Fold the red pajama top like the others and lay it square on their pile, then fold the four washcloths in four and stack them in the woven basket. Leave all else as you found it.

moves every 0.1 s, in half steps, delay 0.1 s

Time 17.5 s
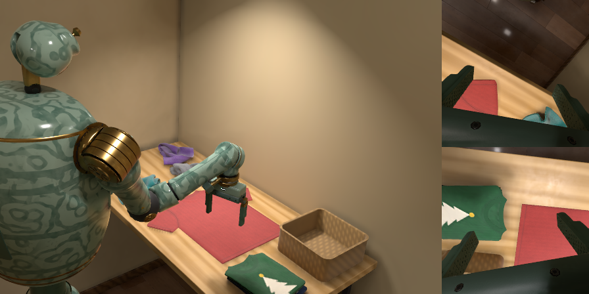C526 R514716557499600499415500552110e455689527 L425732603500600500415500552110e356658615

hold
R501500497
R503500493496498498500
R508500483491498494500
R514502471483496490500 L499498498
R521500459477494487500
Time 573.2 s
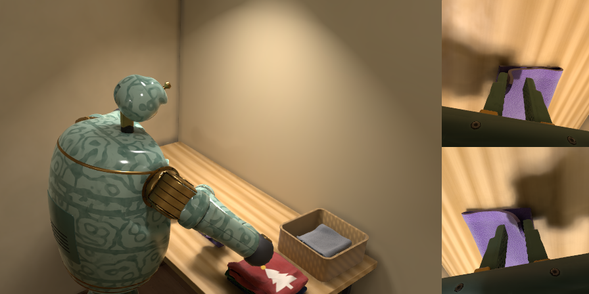C526 R514760594533590528430543443023e538718520 L474760642534590528570456556024e411686678

R497468499498502504500 L497468499498498504500e503470505
R497468499498504504500 L494466499498498504500
R497470499499510506500 L492464503499498506500
R494472502498518511500 L487462509501498509500
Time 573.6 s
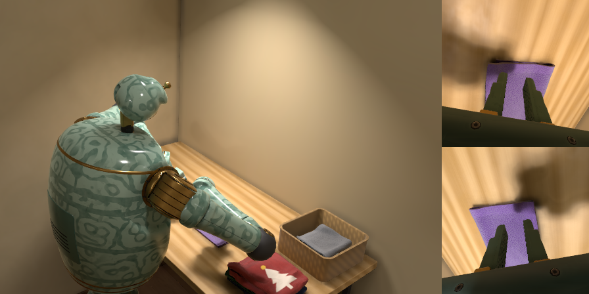C526 R514753594531591526428541444023e540715522 L473753642531591526570459558024e411680679

R493470507497524514500 L481458518503498512500
R491470511499528516500e505478533 L473456528505498514500
R489470515499532516500e505478535 L466456535506498515500
R488472518499532516500 L460458544504496517500
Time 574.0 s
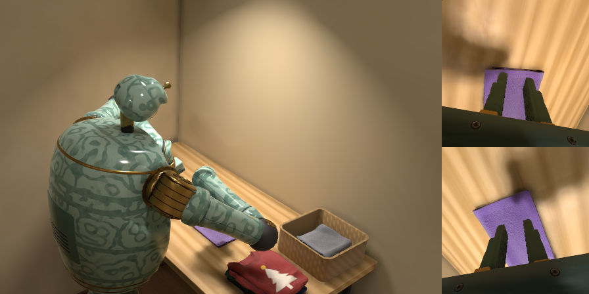C526 R512747596526595520414532460023e542710528 L468744647522593529573464558024e408672680

R487478521497532517500 L457464547504496517500
R485482520498532518500 L457470547506498515500
R485486517499530516500 L457478544507498514500
R487490516500528510500 L456484542507496514500
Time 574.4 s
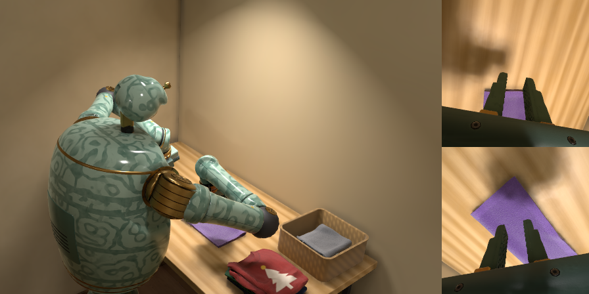C526 R509742600517598514403519482023e543705535 L459736657511594533576471558024e398665680

R488494518498528508500 L453488542509496513500
R487494516497528507500 L452490540509496513500
R487494516497528507500e493490522 L449490539509496513500
R487494516498528508500 L447490539509498513500
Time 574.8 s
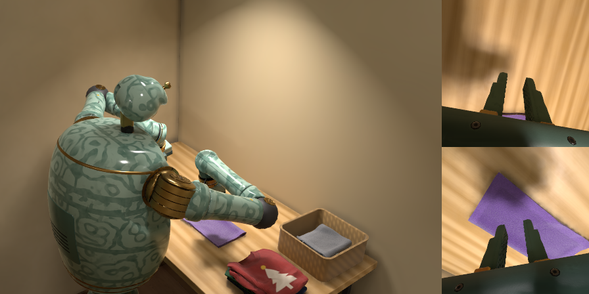C526 R506741604513599509401513504023e542700541 L449734666501592538577475559024e389664679

R487494516498526508500 L443490537509498513500
R487496516498526508500 L443492537509496513500
R487496516499528506500 L443494537511496512500
R486496515499528506500 L443494537511498512500
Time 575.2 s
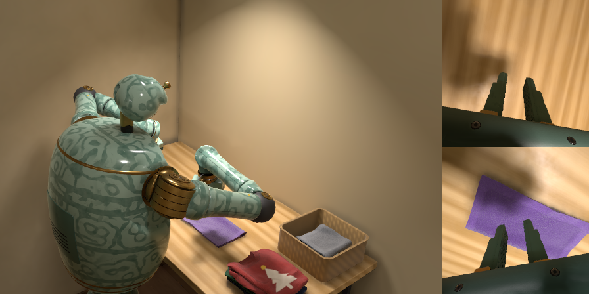C526 R503740608509599506403507525023e540698546 L436732675491589544578478559024e377665677

R486498515498526508500 L441496538509498513500
R487498513498526508500e490500514 L443496537509496513500
R490498514499526506500e490500514 L446498534509496513500
R490500514499526503500 L446498534507496514500
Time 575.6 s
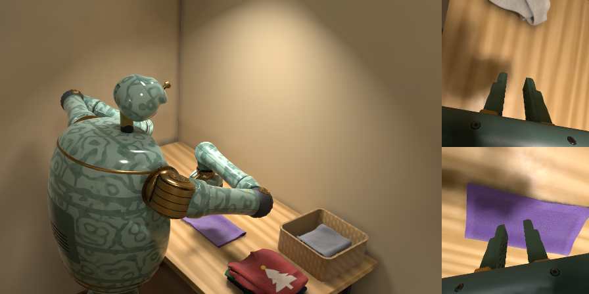C526 R500739611504600503410502544023e539696550 L424731683482585550579482559024e366668673

R489500512499524503500 L446500534506498515500
R489500512499524503500 L446502534507498514500
R491502511498522501500 L449504532507496514500
R491502511498520501500 L453504527506496513500
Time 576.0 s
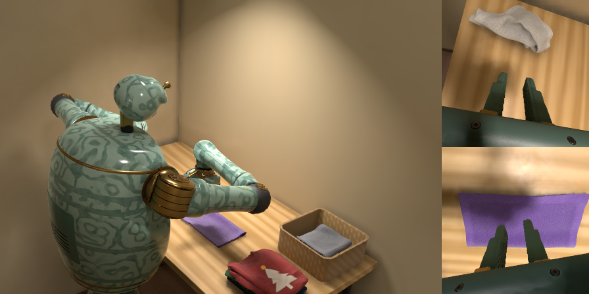C526 R498740615503600502420501560023e537695553 L412732691472580554579487560024e358671668

R492502510499518503500 L456504525505498511500
R493500507499518503500 L461504524506498508500
R493500505499516503500 L466504521506498508500
R495502506498512501500 L470504516503498508500
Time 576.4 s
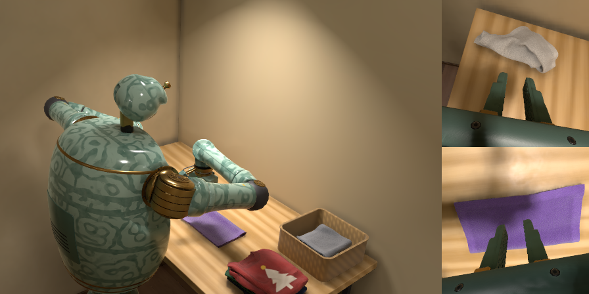C526 R496740617501600501430500571023e536694555 L403733697465575556579491561024e353673664

R496502505498510501500 L475502512502498506500
R497502502500510500500 L479502512503500505500
R498500501500506500500 L486502507502500503500
L492500503
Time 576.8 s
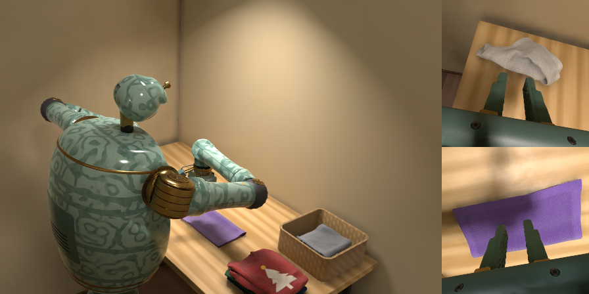C526 R496741618501600500436500577023e535693557 L397734700461572557579494562024e350673662

hold
hold
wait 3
L502500499
hold
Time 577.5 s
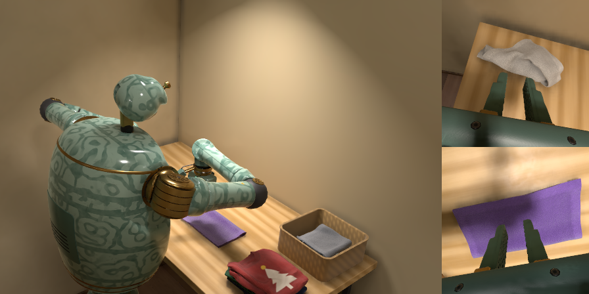C526 R496741618500600500436500577023e535693557 L397734701461572557578494562024e349674662

hold
hold
R506518505500500500522e495524496
R513538513
R518554519
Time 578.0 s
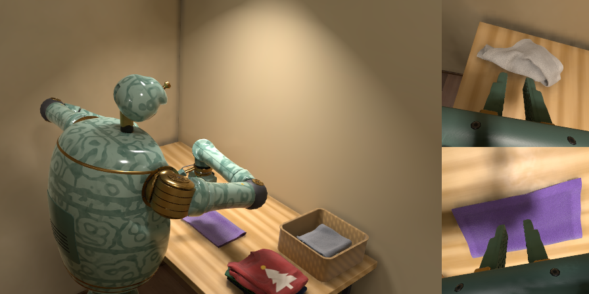C526 R496742618500600500436500577034e534695557 L397734701461572557578494562024e350674662

R520562523503502501500
R520566523
R522564521
R519556521
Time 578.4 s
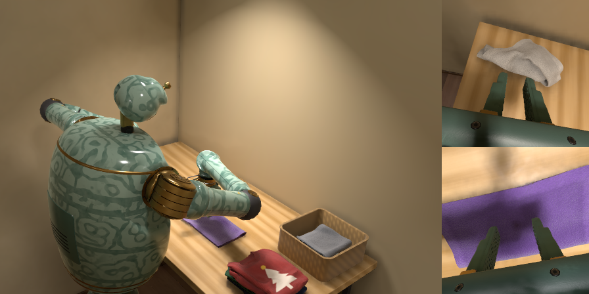C526 R501756623500600500437500577045e530704556 L397734701461572557578494562024e350674662

R514544517
R508524509
hold
hold
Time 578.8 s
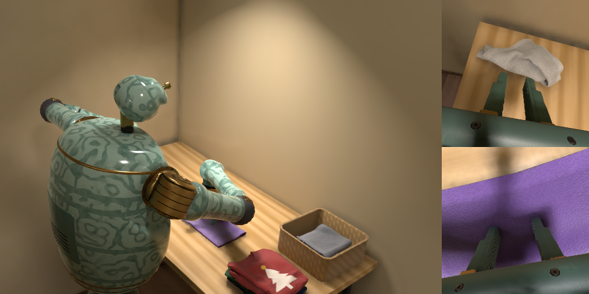C526 R504765626500600500437500577045e526709557 L397734701461572557578494562024e350674662

hold
hold
R500500500
R500504500
R499506498
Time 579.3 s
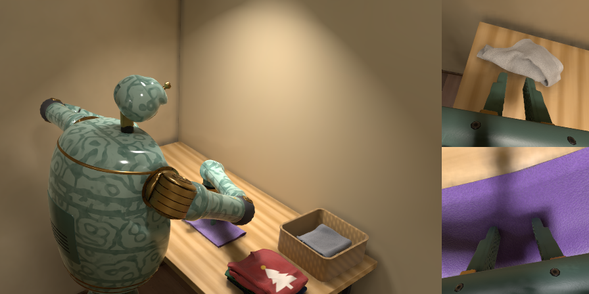C526 R504766626500600500437500577045e526709557 L397734701461572557578494562024e350674662

R499506498
R499506498
R499506498
R499506498
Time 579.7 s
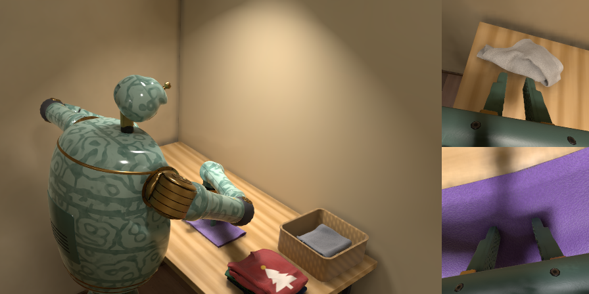C526 R504767626500600500437500577045e526709556 L397734701461572557578494562024e350674662

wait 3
R499504498500500500490
R499506498500500500490
R499506498500500500490
R499504498498500501490
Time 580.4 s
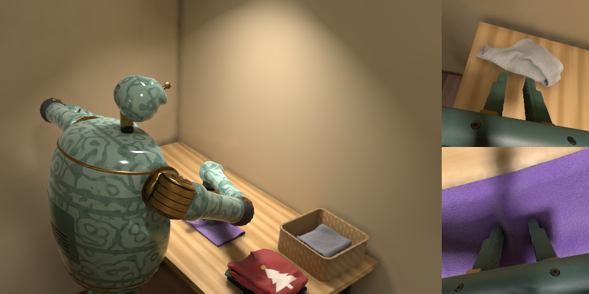C526 R504767626500600500437500577036e526709556 L397734701461572557578494562024e350674662

R499506498498500501490
R502506499500500500490
R502506499500500500490
R501506497500500500491
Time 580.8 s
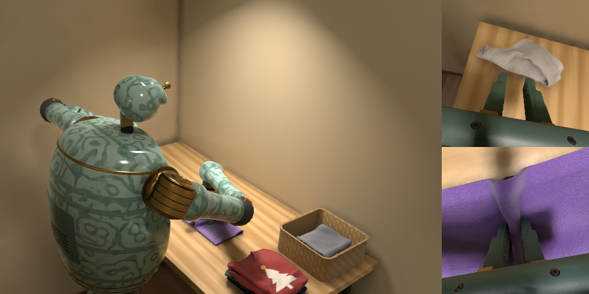C526 R504767626500600500437500577018e526709557 L397734701461572557578494562024e350674662

R501506497500500500491
R501506497500500500494
R499506498500500500494
R500506500500500500495
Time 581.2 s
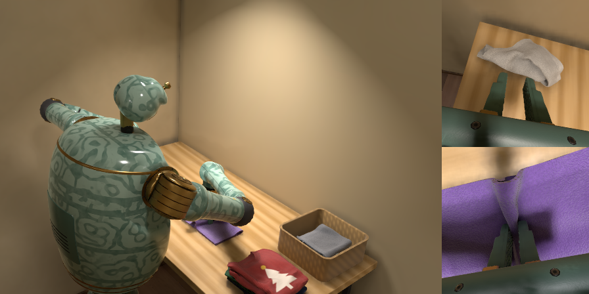C526 R504767626500600501437500577011e526709556 L397734700461572557578494562024e350674662

R500506500498500501495
R499506498498500501495
hold
hold
hold
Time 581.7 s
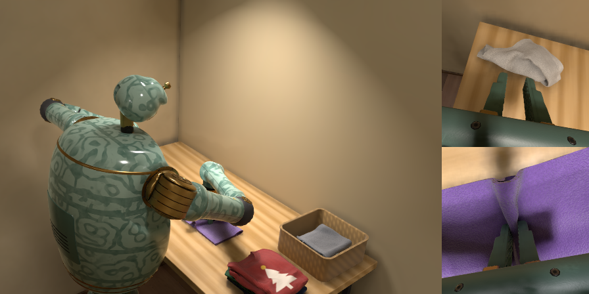C526 R504767626500600500437500577010e526709557 L397734700461572557578494562024e350674662

hold
R500494500
R500484500
R500474500
R499466498500498500500
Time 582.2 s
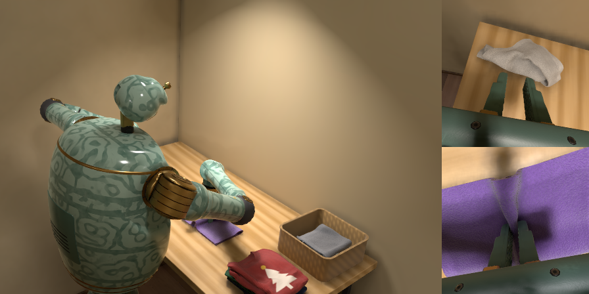C526 R504765626500600500437500577010e526708557 L397734701461572557578494562024e350674662

R501460497
R502454499
R503448501
R502444499500500500500
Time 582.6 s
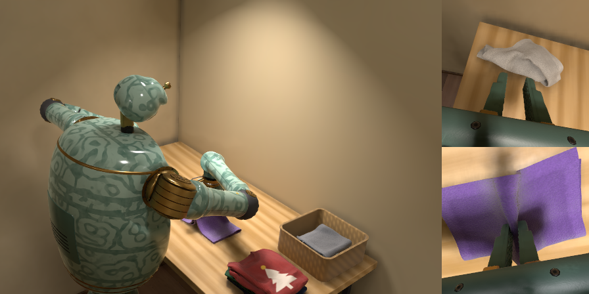C526 R504755626500600500436500577010e529704557 L397734701461572557578494562024e350674662

R510438500502500499500
R517432503502500496500
R525432505502500496500
R533438506
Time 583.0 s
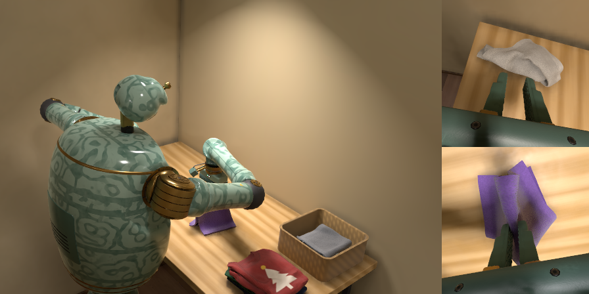C526 R507741627502600502436500577010e533695558 L397734701461572557578494562024e350674662

R537452508503500498500e511474498
R541464506504500495500e508486494
R545476506504500495500
R552484508504500495500
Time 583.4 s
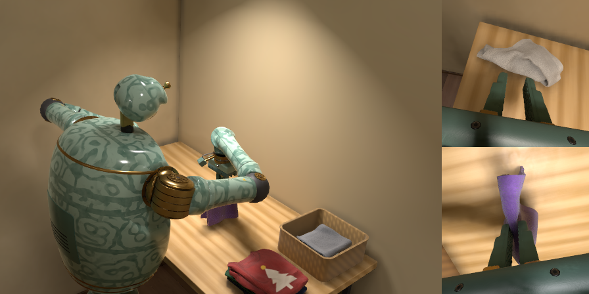C526 R516731628504600504436500577010e536688558 L397734701461572557578494562024e350674662

R561490507504500495500
R567490505505500494500
R569490506505500494500
R573492504505500494500
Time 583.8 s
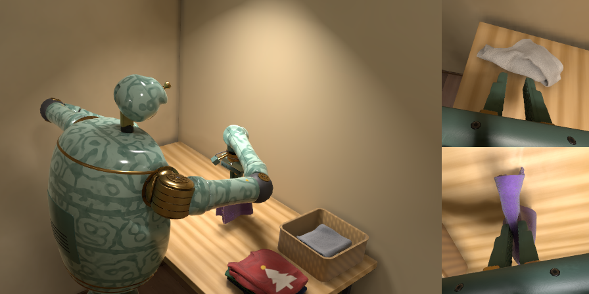C526 R529729630508599507436500577010e538687555 L397734701461572557578494562024e350674662

R572496502505500494500
R570498500504500495500
R568498497504500495500
R564500495505500494500
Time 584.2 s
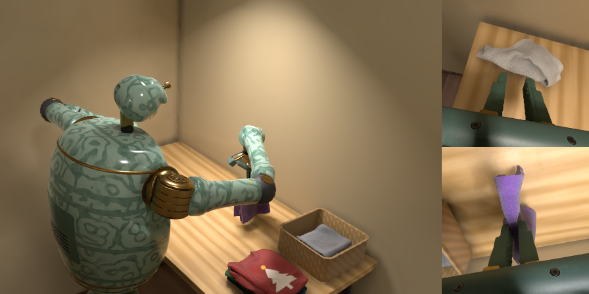C526 R545728630511599510436500577010e540687553 L397734701461572557578494562024e350674662

R562502494
R558504492504500495500
R552504491504500495500
R548504492502500496500
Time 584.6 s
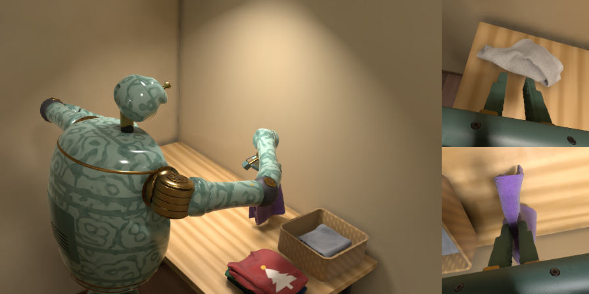C526 R559729628514598512436500577010e542687550 L397734701461572557578494562024e350674662

R540504492502500496500
R534504494503500498500
R529504492503500498500
R523502494
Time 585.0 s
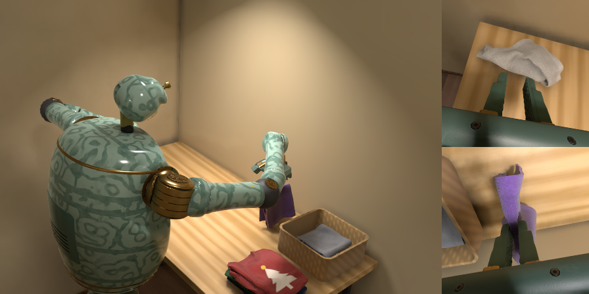C526 R568730626516598514436499577010e543687548 L397734701461572557578494562024e350674662

R512500497
hold
hold
hold
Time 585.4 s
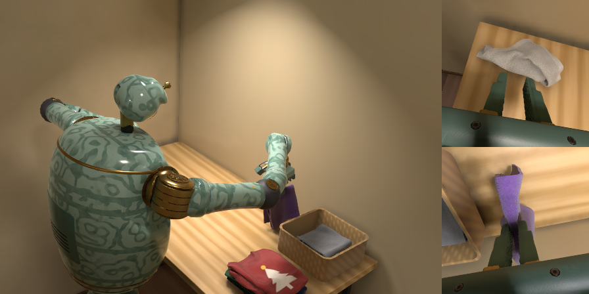C526 R570730626517598514436500577010e543688548 L397734701461572557578494562024e350674662

hold
hold
R497498499
hold
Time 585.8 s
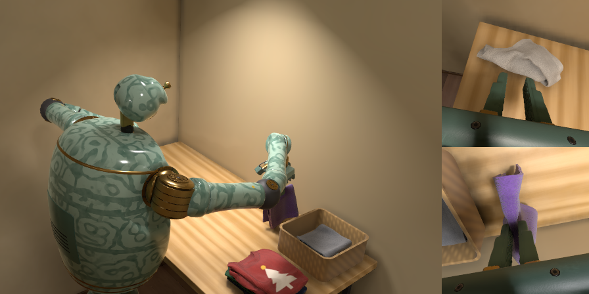C526 R570730626517598514436500577010e543688548 L397734701461572557578494562024e350674662

hold
hold
hold
hold
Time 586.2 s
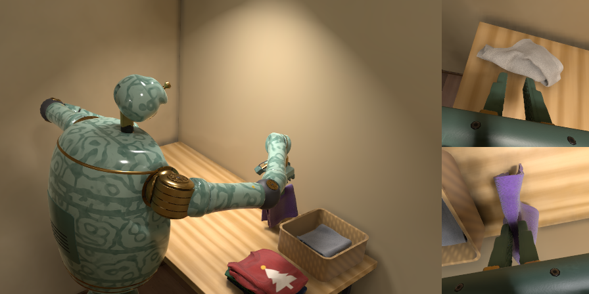C526 R570730626517598514436500577010e543688548 L397734701461572557578494562024e350674662

hold
hold
hold
hold
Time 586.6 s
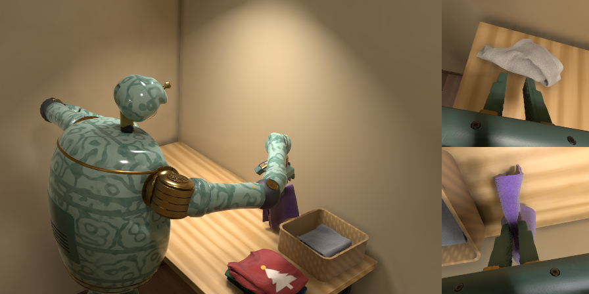C526 R570730626517598514436500577010e543688548 L397734701461572557578494562024e350674662

hold
hold
hold
hold
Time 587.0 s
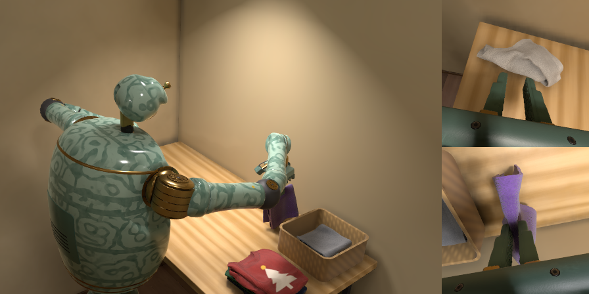C526 R570730626517598514436500577010e543688548 L397734701461572557578494562024e350674662

hold
hold
hold
hold
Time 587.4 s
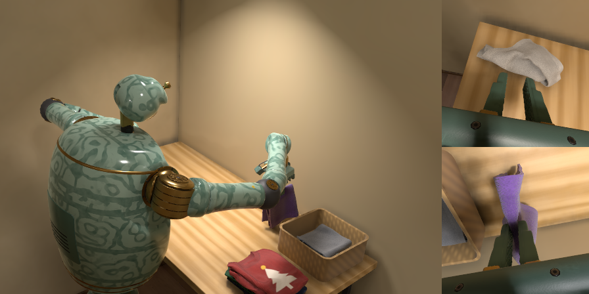C526 R570730626517598514436500577010e543688548 L397734701461572557578494562024e350674662

hold
hold
hold
hold
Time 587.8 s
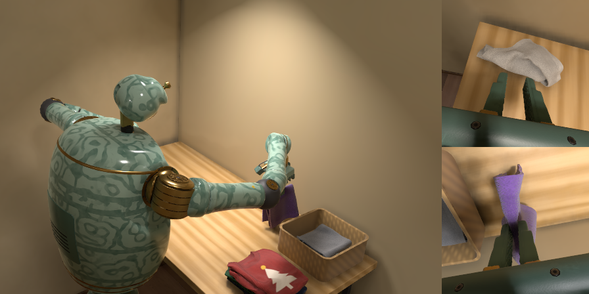C526 R570730626517598514436500577010e543688548 L397734701461572557578494562024e350674662

hold
hold
hold
hold
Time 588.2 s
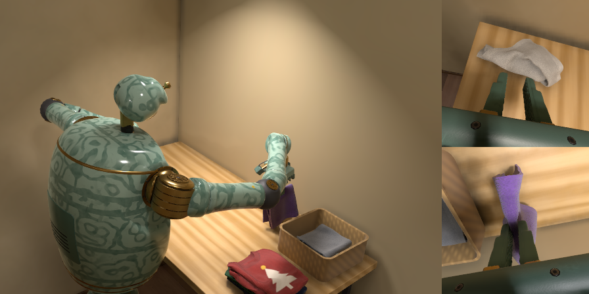C526 R570730626517598514436500577010e543688548 L397734701461572557578494562024e350674662

R504500495
R508502490503500501500
R511504488
R514504485504500502500
